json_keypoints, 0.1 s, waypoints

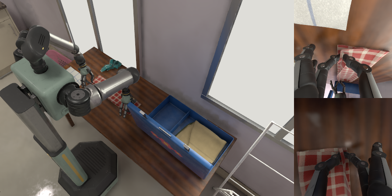R 447 -168 29, -20 -32 -93, -98 -1 21, 0, tips 0 -7 145, 23 84 143, 0 6 148, -23 78 145. L 444 282 29, -7 -43 -90, 100 1 -8, 0, tips 0 7 145, 23 -77 146, 0 -7 148, -23 -78 145. Base. Camera -183 -886 1452, 45 39 -80, 65 -76 0
{"right": {"points": [470.7, -130.5, 140.0, 456.4, -168.4, 26.6, 436.9, -168.6, 30.9], "thumb": [0.0, -7.2, 145.5], "index": [23.0, 83.6, 143.3], "middle": [0.0, 6.3, 147.9], "ring": [-23.0, 77.9, 145.0]}, "left": {"points": [452.5, 333.2, 137.4, 454.4, 282.1, 28.4, 434.4, 281.9, 29.9], "thumb": [0.0, 7.2, 144.9], "index": [23.0, -77.5, 145.5], "middle": [0.0, -7.0, 148.0], "ring": [-23.0, -78.2, 144.7]}, "base": [0.0, 0.0, 0.000]}

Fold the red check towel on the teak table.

{"right": {"points": [471.1, -130.5, 140.1, 456.8, -168.4, 26.7, 437.2, -168.5, 31.0], "thumb": [0.0, 7.9, 137.9], "index": [23.0, 88.9, 140.5], "middle": [0.0, -16.6, 135.6], "ring": [-23.0, 78.0, 144.9]}, "left": {"points": [452.6, 333.4, 137.5, 454.5, 282.3, 28.4, 434.6, 282.1, 30.0], "thumb": [0.0, -6.9, 138.0], "index": [23.0, -77.4, 145.6], "middle": [0.0, 16.6, 135.1], "ring": [-23.0, -77.9, 144.8]}, "base": [0.1, 0.2, 0.000]}
